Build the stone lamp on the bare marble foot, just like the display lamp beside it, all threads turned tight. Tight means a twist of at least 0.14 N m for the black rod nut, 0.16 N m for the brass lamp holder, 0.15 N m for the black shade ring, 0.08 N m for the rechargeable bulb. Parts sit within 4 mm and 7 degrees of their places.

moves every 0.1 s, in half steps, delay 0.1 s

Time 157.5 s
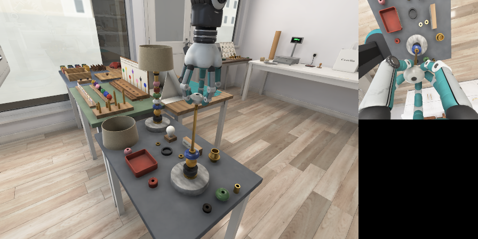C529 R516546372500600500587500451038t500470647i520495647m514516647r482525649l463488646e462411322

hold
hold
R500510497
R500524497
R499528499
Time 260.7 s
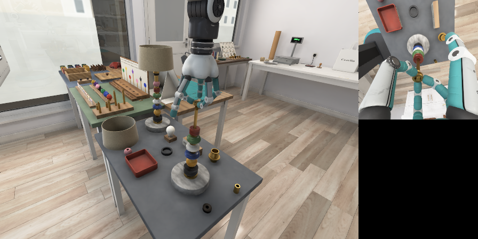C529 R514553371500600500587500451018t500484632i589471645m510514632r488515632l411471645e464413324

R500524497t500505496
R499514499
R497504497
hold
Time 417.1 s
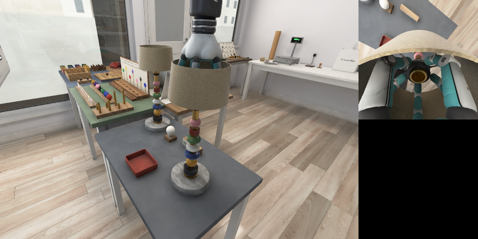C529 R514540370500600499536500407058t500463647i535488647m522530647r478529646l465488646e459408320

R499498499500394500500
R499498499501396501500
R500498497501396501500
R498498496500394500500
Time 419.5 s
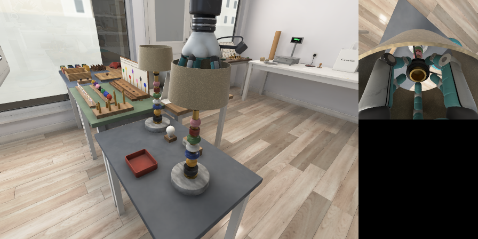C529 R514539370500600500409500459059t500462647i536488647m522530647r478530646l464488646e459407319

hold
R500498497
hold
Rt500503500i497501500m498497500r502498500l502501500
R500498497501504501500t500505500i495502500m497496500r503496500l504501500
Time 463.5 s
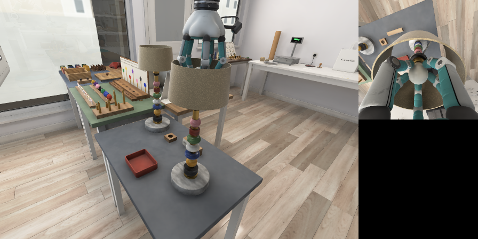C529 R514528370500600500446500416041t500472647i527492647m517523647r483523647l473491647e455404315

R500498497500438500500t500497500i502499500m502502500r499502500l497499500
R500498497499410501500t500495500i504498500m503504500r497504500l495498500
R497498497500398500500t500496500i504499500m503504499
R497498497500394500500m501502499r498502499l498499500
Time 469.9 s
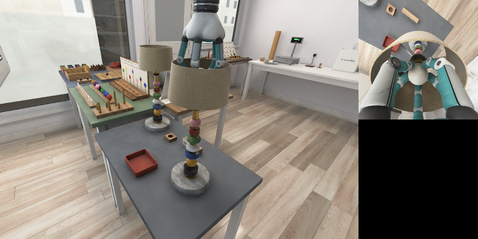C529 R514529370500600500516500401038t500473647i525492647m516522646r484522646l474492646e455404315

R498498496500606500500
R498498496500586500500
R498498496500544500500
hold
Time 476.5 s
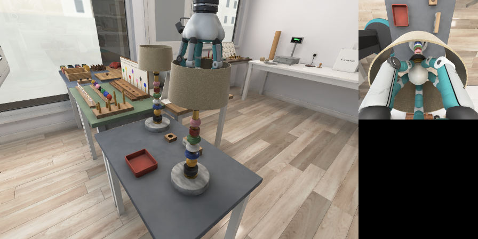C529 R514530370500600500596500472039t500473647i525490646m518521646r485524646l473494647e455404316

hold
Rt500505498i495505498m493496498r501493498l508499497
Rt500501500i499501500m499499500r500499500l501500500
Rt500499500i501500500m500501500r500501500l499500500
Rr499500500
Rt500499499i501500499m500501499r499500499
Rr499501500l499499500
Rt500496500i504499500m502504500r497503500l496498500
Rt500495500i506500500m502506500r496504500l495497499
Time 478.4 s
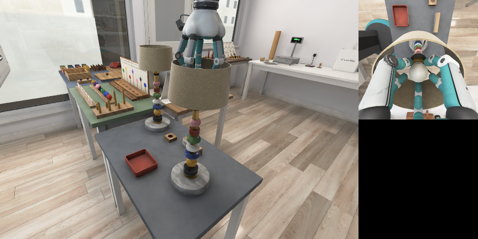C529 R514526370500600500596500471052t500466647i533490647m520527647r480528646l467489647e454403315

R494422492
R471438470
R444462445
R425480428
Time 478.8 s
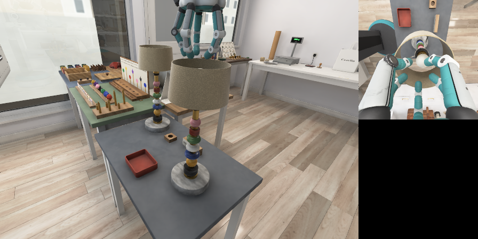C529 R510513366500600500596500471052t500466647i533490647m520527647r480528646l467489646e447398308

R419488422
R422492425
R431492433
R449494449
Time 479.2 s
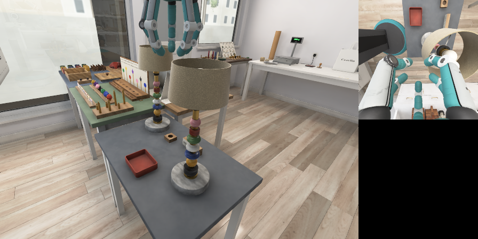C529 R491510349501600500596499471052t500466647i533490647m520527647r480528646l467489646e429391291

R466496466
R484498482
hold
hold
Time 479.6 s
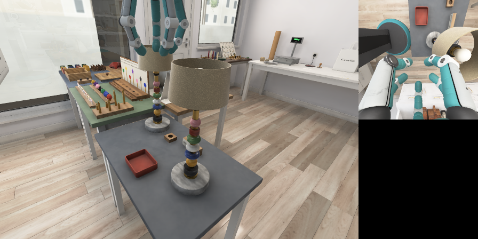C529 R486509344501600500596500471052t500466647i533490647m520527647r480528646l467489646e424390287

hold
hold
hold
hold
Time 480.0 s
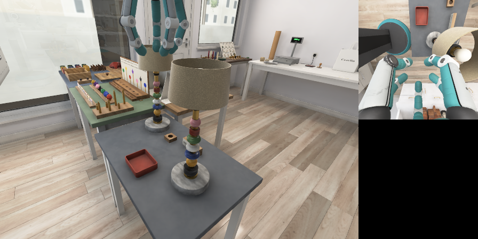C529 R487509345500600500596500471052t500466647i533490647m520527647r480528646l467489646e424390287

hold
hold
hold
hold
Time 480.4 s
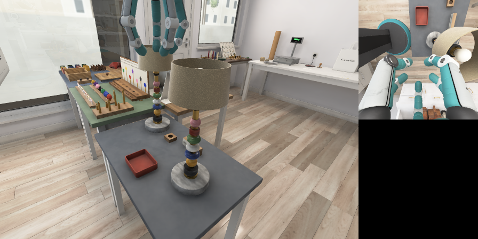C529 R487509345500600500596500471052t500466647i533490647m520527647r480528646l467489646e424390287

hold
hold
hold
hold
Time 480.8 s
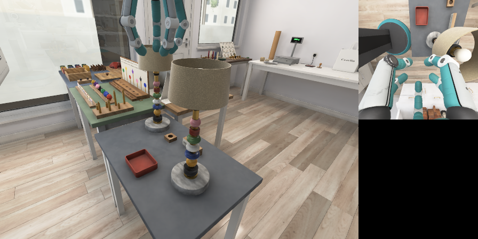C529 R487509345500600500596500471052t500466647i533490647m520527647r480528646l467489646e424390287

done
